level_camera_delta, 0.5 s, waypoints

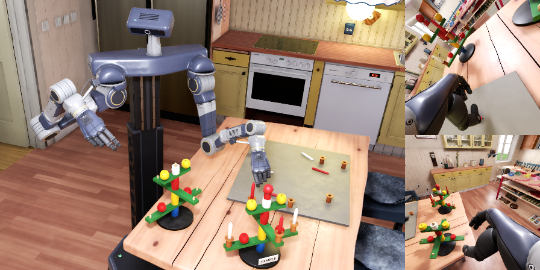R -278 701 1269, 52 82 25, 43 0 -90, 46, tips 15 16 125, 23 77 126, 6 78 126, -10 40 66, -21 39 59. L 275 990 1470, 17 99 -1, 3 0 100, 14, tips 17 -26 107, 17 -68 107, 6 -44 75, -10 -40 66, -21 -39 60. Base. Camera 1063, 2 46 89, 100 -4 0

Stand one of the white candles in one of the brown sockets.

R500500500500500500501t500500500m500500500r500501500l500501499 L519531525500499497499t500500499i500500500m500500500r500500500l500500500 B500500500
